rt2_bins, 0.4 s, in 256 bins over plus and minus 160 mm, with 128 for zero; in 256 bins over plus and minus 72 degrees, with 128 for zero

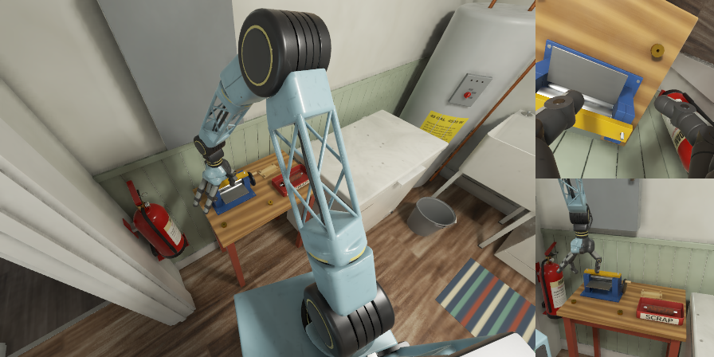R 635 223 179, 0 0 -100, -61 79 0, 83, tips 0 -60 176, 30 125 157, 0 46 178, -30 124 157. Camera 16 183 917, 64 -18 -75, -27 -96 0

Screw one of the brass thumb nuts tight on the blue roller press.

0 103 138 117 128 129 204 161 128 137 128 128 128 128 128 122 128 128 128 128
